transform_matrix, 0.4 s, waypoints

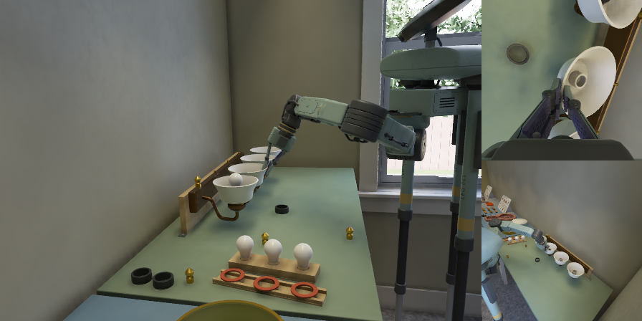R 647 -198 143, 46 -13 -88, 84 -24 48, 4. Base. Camera 1040 1029 454, -23 -95 -21, -97 25 -5
matrix: 0.277 0.842 0.464 0.647 0.961 -0.243 -0.133 -0.198 0.001 0.482 -0.876 0.143; gripper: 0.004
base: 0.000 0.000 0.000

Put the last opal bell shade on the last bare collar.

matrix: 0.277 0.842 0.464 0.647 0.961 -0.242 -0.134 -0.198 -0.001 0.483 -0.876 0.143; gripper: 0.019
